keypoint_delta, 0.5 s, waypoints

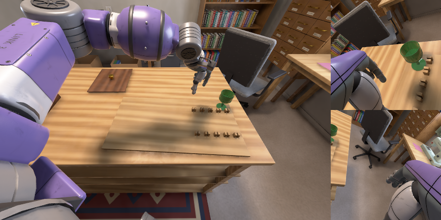R 419 167 -35, 0 100 0, 50 0 87, 96, tips 15 -12 123, 21 106 124, 4 106 125, -13 107 122. L 144 314 413, -1 100 0, -71 -1 -71, 40, tips 15 -9 124, 15 -84 126, 7 -44 74, -10 -40 66. Base. Head 30 48. Camera 457, 0 74 67, 100 0 0

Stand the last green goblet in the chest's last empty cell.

R500500500500500500500500500t500500500 L642511514498501511504500491t499501500i500499500m500500500r500500500 B500500500
